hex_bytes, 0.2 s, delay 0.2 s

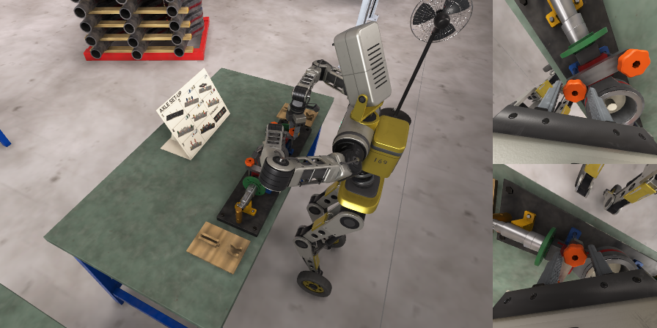R 230 942 1077, -1 100 0, 25 0 -97, 50. L 111 942 834, 1 100 1, -37 0 93, 50. Base. Camera 1933, 0 74 68, 100 -1 0

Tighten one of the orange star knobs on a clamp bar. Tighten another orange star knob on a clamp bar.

7FE8028027F47FD963E8C800800800803800965E8B800800800
